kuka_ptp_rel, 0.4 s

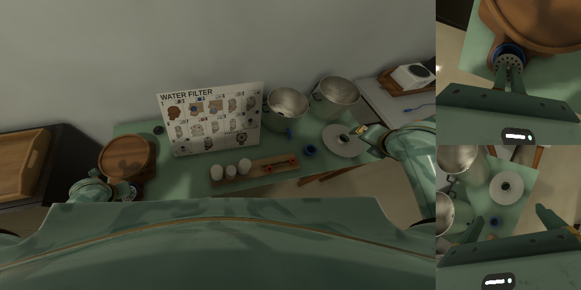R joints -22 39 23 129 49 -103 -97, 336 -511 248, 42 -43 -80, -71 -70 1, 110. L joints -33 34 -1 120 42 -83 -114, 223 362 60, 19 8 -98, 38 -92 0, 12. Torso joints 409. Base. Head -1 63. Camera 106 -1 706, 45 -1 -89, -2 -100 0

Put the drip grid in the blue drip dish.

R: PTP_REL {A1 -0.01, A2 -0.02, A3 -0.08, A4 -0.06, A5 -0.12, A6 0.10, A7 -0.02}
L: PTP_REL {A1 0.79, A2 0.00, A3 -0.31, A4 -0.98, A5 0.04, A6 0.33, A7 -0.34}
L: GRIP(0.2)
